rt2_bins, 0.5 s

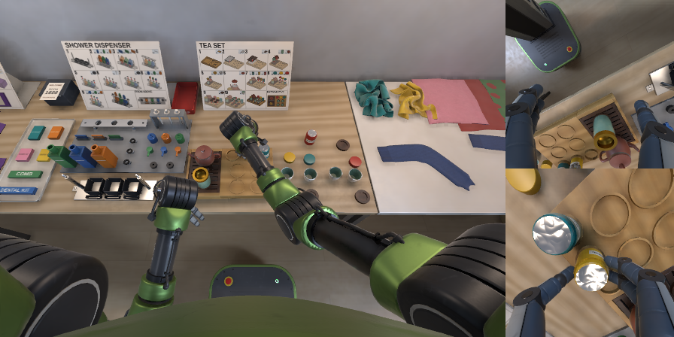R 615 18 886, 0 0 -100, -85 53 0, 39, tips 0 -27 145, 12 28 146, -12 29 146. L 341 232 967, 0 0 -100, 57 82 0, 126, tips 0 75 145, 12 -74 146, -12 -74 146. Base. Head 0 62. Camera 97 1 1694, 47 0 -88, 0 -100 0

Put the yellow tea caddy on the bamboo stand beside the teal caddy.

0 128 128 128 128 128 128 166 128 107 135 128 146 133 128 146 133 128 128 128 128 128 128 0 128 128 128 128 128 128 128 128 128 128 128 128 128 128
